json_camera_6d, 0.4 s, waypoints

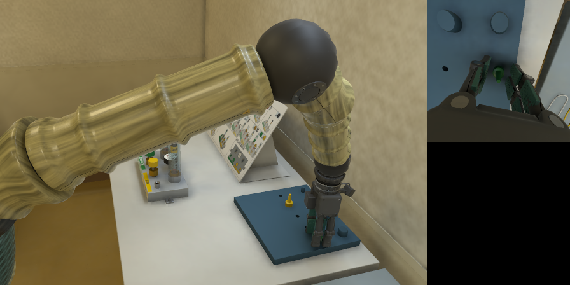R 282 246 1084, -3 89 45, 6 45 -89, 42. Base. Camera 743, 3 -89 -45
{"arm": {"position": [0.282, 0.246, 1.084], "rotation": [0.998, -0.003, 0.067, 0.061, 0.453, -0.890], "gripper": 0.042}, "base": [0.000, 0.000, 0.000]}

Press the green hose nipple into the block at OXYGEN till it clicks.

{"arm": {"position": [0.282, 0.246, 1.085], "rotation": [0.998, -0.003, 0.067, 0.061, 0.453, -0.889], "gripper": 0.011}, "base": [0.000, 0.000, 0.000]}
